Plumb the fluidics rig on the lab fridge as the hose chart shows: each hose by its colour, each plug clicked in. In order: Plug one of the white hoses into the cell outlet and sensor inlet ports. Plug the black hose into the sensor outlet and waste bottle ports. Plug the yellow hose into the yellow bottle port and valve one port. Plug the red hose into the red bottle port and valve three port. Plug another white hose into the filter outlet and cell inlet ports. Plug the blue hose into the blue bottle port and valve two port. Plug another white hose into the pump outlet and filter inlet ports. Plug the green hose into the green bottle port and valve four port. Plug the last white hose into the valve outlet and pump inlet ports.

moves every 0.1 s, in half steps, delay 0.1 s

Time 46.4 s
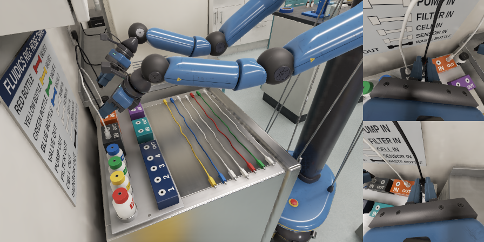C538 R417591432434558453442499581013e531576478 L431594387419559507509501600013e558564389

R500520500496502501500 L500524500503498503500
R501508501 L500510500
hold
hold
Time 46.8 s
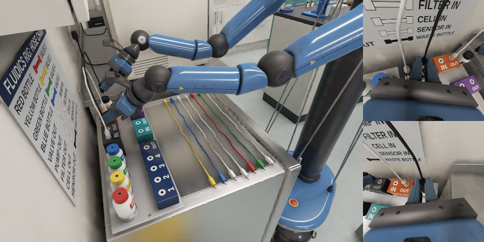C538 R416594432433557453442500582013e532578479 L431597387418558507508500600013e559564389

hold
hold
hold
R500508500 L501506499497502503500
R500516500500500503500 L501514499494504503500
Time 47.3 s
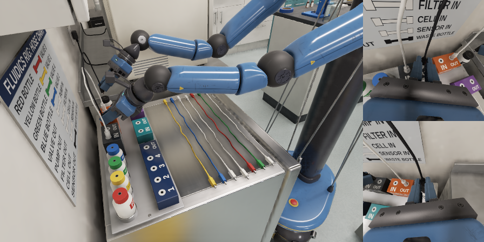C538 R416595432433557453442500582013e532578479 L431598387418557507509501600013e559565389

R500518500 L501518499496504501500
R500516500500498503500 L501516499496502501500
R501516499 L501518499
R501518501500500500500 L501518501
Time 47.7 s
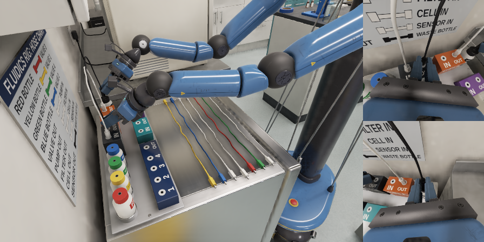C538 R416598432432556452442499581013e533579479 L431602386418556507511504599013e559565389

R501520501 L500520500
R500526500 L500526500
R500530500 L500528500
R500532500 L500532500
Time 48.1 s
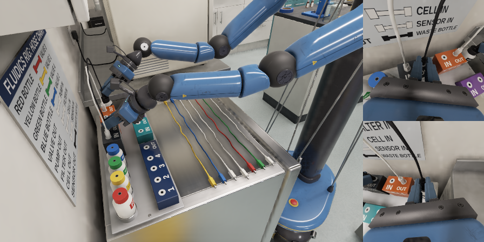C538 R417600432431554452442498581013e533579479 L431603386416554506511505599013e559565389

hold
hold
R499512501 L500512500
R499502501503500494514 L500502500500500494515
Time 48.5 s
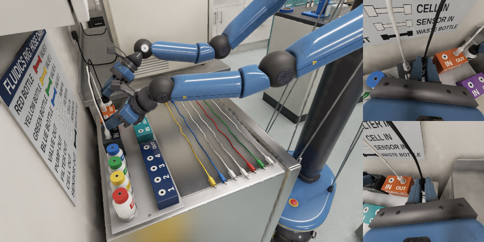C538 R417601432431554452442498581013e533580479 L431604386417555507511504599013e559565389

R499500501502500496510 L500500500502500496510
L500500500500500497500
R501498501501500499500
hold
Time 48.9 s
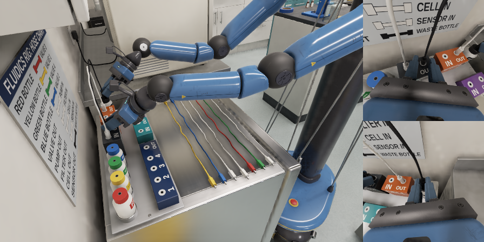C538 R416601432432556452442499581019e533579479 L431604386418556507511504599026e559565389

R500500500
R501498501 L503496500
R512482508504498499500 L516482499497502497500
R523468517511494498500 L530470497493506493500
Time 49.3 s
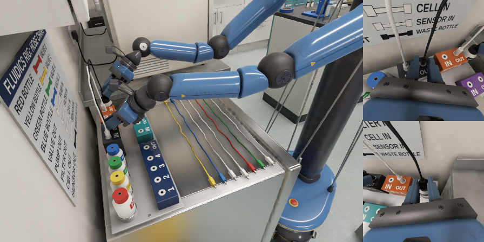C538 R417600432433557452441499581023e533579479 L432603387418557507511504599023e559566389

R536462524514490498500 L543462496491508490500
R544462530517488495500 L557460497489510485500
R555466539523486492500 L578466493485512481500
R566472545530482491500 L592472491481514477500
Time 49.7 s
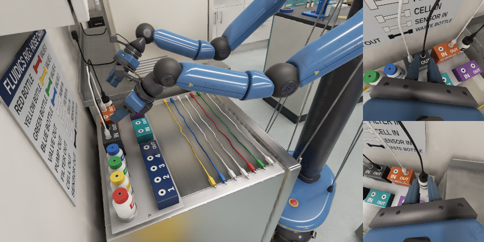C538 R425592438438564455435491576023e535582481 L443595386424565507518511598023e564573388

R570480547532482490500 L598478488480516475500
R568488544532482490500 L595484486481516474500
R561498536532480490500 L587496482481516474500
R551504526532480490500 L575504475480516472500
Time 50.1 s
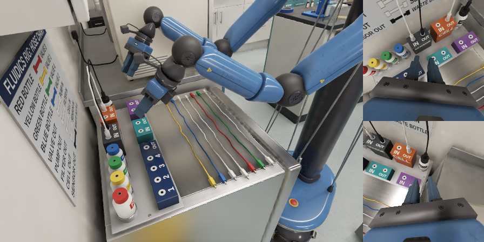C538 R440588448448578464425479562023e537585483 L464590383438578505532520592023e570581388

R543512515532480490500 L562512467480516472500
R537518504532480490500 L554516461480516475500
R534522499532480490500 L551520458480516475500
R534522499532480490500 L548522458480516472500
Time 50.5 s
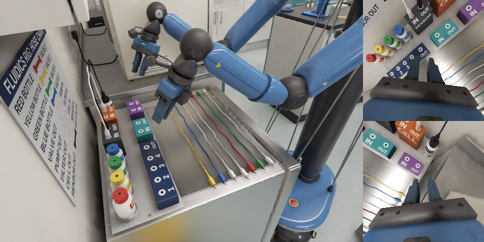C538 R450591451458588477415471544023e538585481 L477593376454589498548526584023e572583386

R533522500532482490500 L548522458480516472500
R530522500533482491500 L546522458480514475500
R531524498531480493500 L546522458480514475500
R531524498530482491500 L545522461480516475500
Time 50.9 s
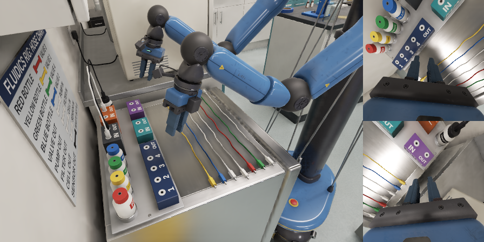C538 R457596451467594494408469523023e539585476 L488598366471595488562528573023e572583384

R530524500530482491500 L544524462480516478500
R527528500531480493500 L543526464477516481500
R527530500531480496500 L540526466475518482500
R525528501531480496500 L537526469477518481500
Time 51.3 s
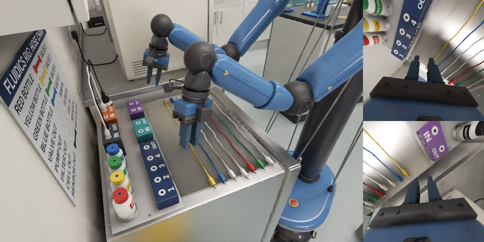C538 R463603451472595512404471502023e542586471 L498604358485596475576528559023e575586384

R524528500530480494500 L534524469478516479500
R524530500531482493500 L534526469478514476500
R521530499533482491500 L534528469478514474500
R521530499532484490500 L534528472481512471500
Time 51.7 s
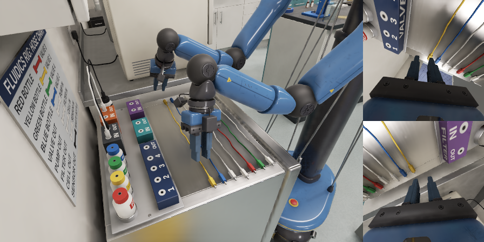C538 R468609451473591531404478481023e548589468 L505610350497592460587522545023e578589385

R521530499530486489500 L531528474484510471500
R518530499527486488500 L524528478484510471500
R510528499522488491500 L515526486485510478500
R504524502517490495500 L506522497489508485500
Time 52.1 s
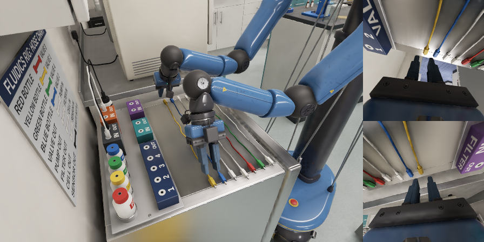C538 R472617451476584549406493466023e551590463 L512617345513584447594507534023e580591386

R503514500509494498500 L501514501
R500506500504498499500 L500504500497500497500
hold
hold
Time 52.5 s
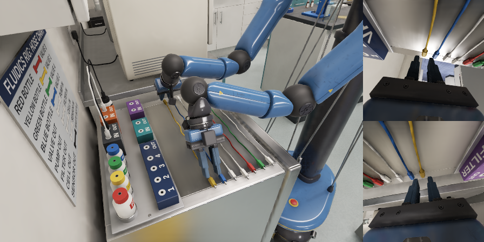C538 R473619451476582552407496463023e552590463 L512619345516582445595504532023e579590387

hold
R500508500500502497500 L500508500501498499500
R500518500502504496500 L503518500502498496500
R499522501502504496500 L501522499502498496500
R500522500 L500524500502498496500
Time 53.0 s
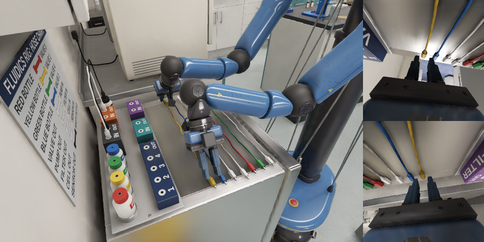C538 R472621451478582553407498464023e551589462 L512621345518582445594502533023e579590387

R500518500 L500520500
R500514500 L501514501
R501508501 L501508501
hold
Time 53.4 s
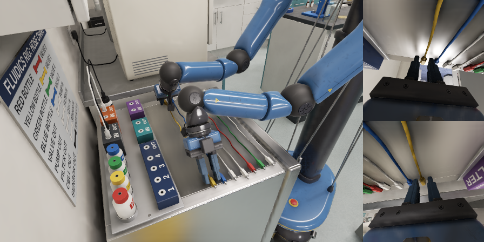C538 R472625451479582554406499465023e550589462 L512626345520582446594500534023e579590387

hold
R500502500500500497477 L500502500500500500477
hold
R500502500500500500500
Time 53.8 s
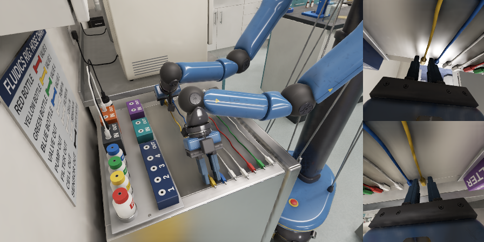C538 R472625451480582554406500465023e550589462 L512626345520582446594500534023e579590387

hold
hold
hold
hold
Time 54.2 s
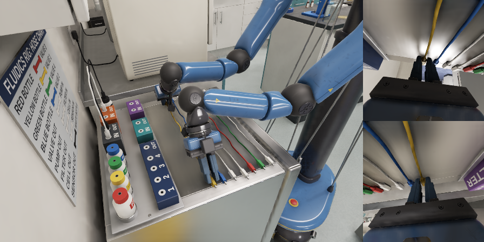C538 R473625451480582554406500465013e550589462 L512626345520582446594500534013e579590387

hold
R500488497490506501500 L499488501507494507500
R500472494481510503500 L497474503512488516500
R501460483474512505500 L497462503515486522500
R503454470471512507500 L496456501516484526500
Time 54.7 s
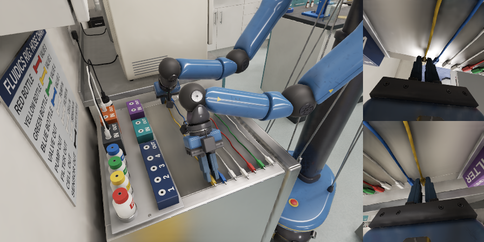C538 R472623450481585549405496469013e550589463 L511623345517585451592504539013e579590386

R502452458470510511500 L493456495516486529500
R499456449467510514500 L489458491514488530500
R498456439467510511500 L488458487513486529500
R499454433468512510500 L486456488513486529500
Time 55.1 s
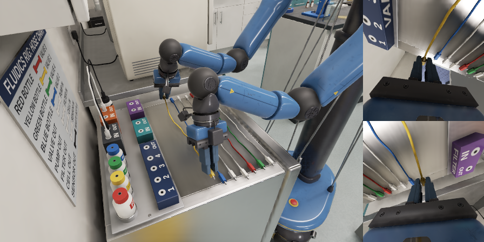C538 R473611440476593526404480481013e549588463 L509612344500593463584520551013e581590381

R499452431469512507500 L485456487516486529500
R499452428469514504500 L486456485516484529500
R499450425470516500500 L486454485517484528500
R500450424472516496500 L485454484519484526500
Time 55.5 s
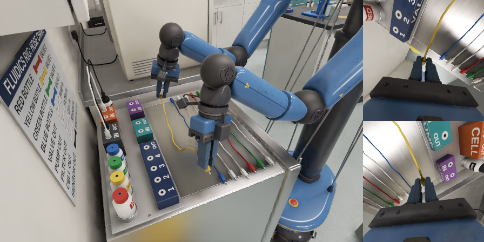C538 R472602426473596509404473495013e547584459 L507604341485595472573530562013e581590377

R501452418473516495500 L484456485522482524500
R501456412473516495500 L484460485523482522500
R504458407472516499500 L485462484523482519500
R507460404469514504500 L486464485522482515500
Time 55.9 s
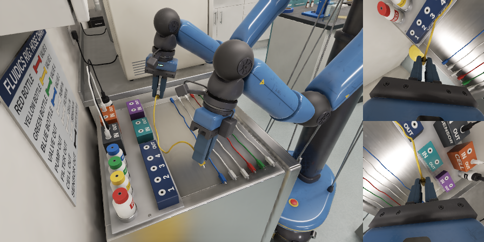C538 R472590405476597490404478515013e542573451 L503593337468594486556530577013e580586369

R508464403469514507500 L485466487522484518500
R510466404470514506500 L486468488519484521500
R508466403470514506500 L486468485519484523500
R508468403470516506500 L485470487517484525500
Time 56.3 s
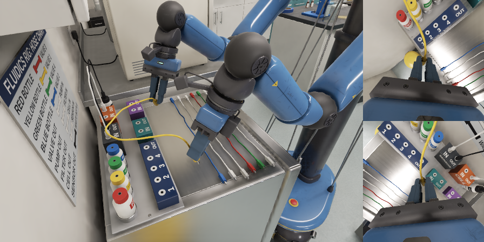C538 R474584385472592473406479528013e543570446 L500586335458591495543525587013e579584365

R508472414473514506500 L488474487515484522500
R506476432477510505500 L491478490513488518500
R503486462 L494486497507494510500
R500496489496502501500 L499496501501498504500
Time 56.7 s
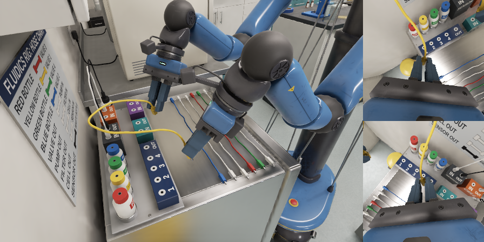C538 R475577366465584459411483542013e546567440 L497581332444583500529519594013e582585362

hold
hold
hold
hold
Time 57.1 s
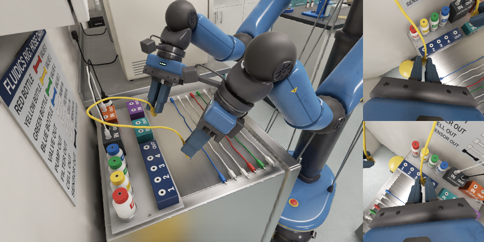C538 R475577365464583457411484543013e546567440 L496580332443582500528519594013e582585362

hold
R500500503
R500500506 L498498504 B500501500
R498498507 L497498508 B500504500
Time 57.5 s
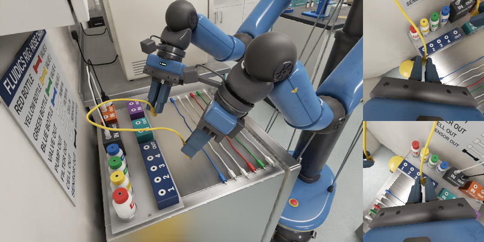C538 R475577365464583457411484543013e546567440 L497580332443582500528519594013e582585362

R497498511 L497500511 B500506500
R497500514 L498500513 B500508500
R495500515 L496500517 B500509500
R494500520 L495500521 B501511500
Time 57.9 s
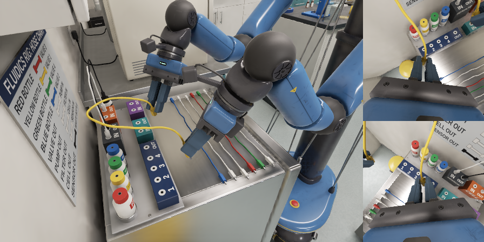C538 R475577365464583457411484543013e546568439 L497580332443582500528519594013e582585361

R492500524 L492500524 B501512500
R493500525 L490500525 B500513500
R493498525 L492500527 B500514500
R493498528 L493498528 B501515500
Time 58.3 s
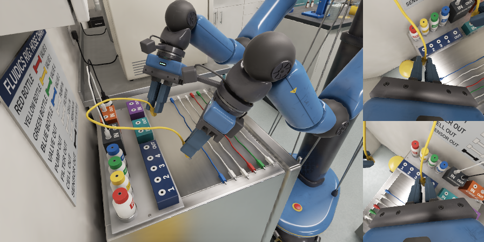C538 R475577365464583457411484543013e547570436 L496580332443582500528519594013e583586359

R492498529 L493498528 B501516500
R490500528 L490498528 B500516500
R489500526 L490498528 B500515500
R492500527 L492498527 B501514500
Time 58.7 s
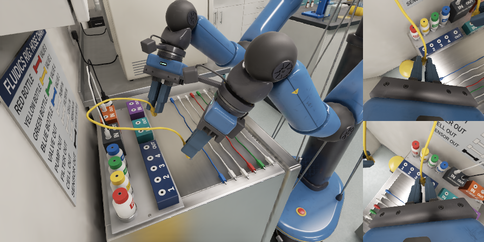C538 R476577365464583457411484543013e548572433 L497580332443582500528519594013e584586355

R493498528 L493500528 B501514499
R492500527 L493500525 B500513499
R492500521 L494498520 B500511500
R497498517 L495498518 B500510500
